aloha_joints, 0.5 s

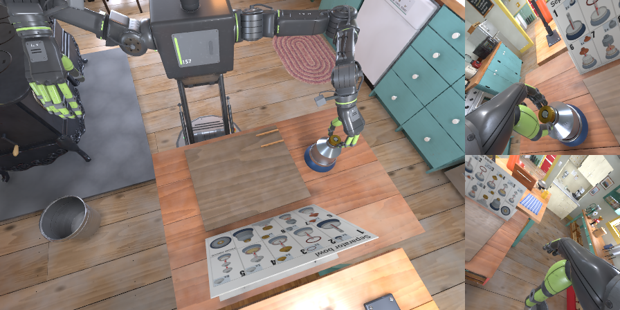R joints 8 121 30 111 -66 79 -146, 369 -325 383, 0 0 -100, 100 0 0, 96, tips 15 -12 123, 21 106 124, 4 106 125, -13 107 122, -28 104 102. L joints 114 74 -108 102 69 -70 52, 510 427 161, 0 -1 -100, -93 -36 0, 34, tips 16 -20 124, 24 -69 125, 7 -69 125, -10 -40 66, -21 -39 59. Torso joints 398. Base. Camera 825 -18 827, -43 10 -90, 19 98 1
[1.996, 1.298, -1.885, 1.782, 1.207, -1.217, 0.915, 0.35, 0.016, -0.020, 0.124, 0.024, -0.069, 0.125, 0.007, -0.069, 0.125, -0.010, -0.040, 0.066, -0.021, -0.039, 0.059, 0.135, 2.107, 0.531, 1.935, -1.147, 1.372, -2.548, 1.00, 0.015, -0.012, 0.123, 0.021, 0.106, 0.124, 0.004, 0.106, 0.125, -0.013, 0.107, 0.122, -0.028, 0.104, 0.102, 0.398, 0.000, 0.000, 0.000]

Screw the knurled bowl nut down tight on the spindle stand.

[1.892, 1.332, -1.778, 1.538, 1.807, -1.046, -0.271, 0.15, 0.017, -0.054, 0.114, 0.022, -0.055, 0.121, 0.006, -0.054, 0.119, -0.010, -0.040, 0.061, -0.020, -0.040, 0.055, 0.134, 2.108, 0.531, 1.935, -1.147, 1.371, -2.548, 1.00, 0.015, -0.012, 0.123, 0.021, 0.106, 0.124, 0.004, 0.106, 0.125, -0.013, 0.107, 0.122, -0.028, 0.104, 0.102, 0.398, 0.000, 0.000, 0.000]
